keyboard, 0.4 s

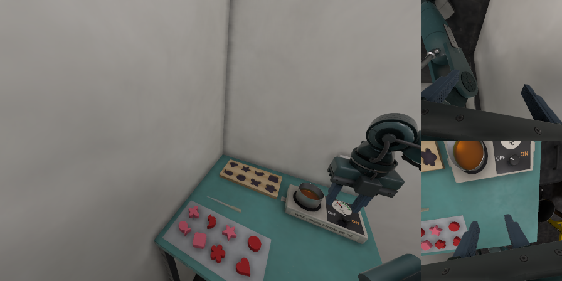R 342 349 259, -1 100 -1, 91 0 -41, 45. L -284 808 -153, -11 81 57, -90 -33 29, 110. Base. Head -15 31. Camera 1355, 0 52 85, 100 0 0

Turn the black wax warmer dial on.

R> r1 B 9 -3 3.1
